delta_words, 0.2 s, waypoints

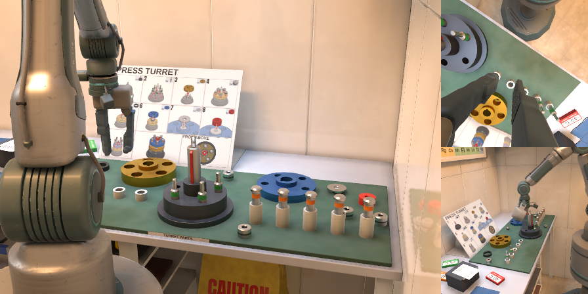R -262 399 1113, 1 100 0, -100 1 1, 31. Base. Camera 556, 0 34 94, 100 1 0

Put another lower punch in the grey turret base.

R left 50 down 4 away 30 ccw 6 B500500500
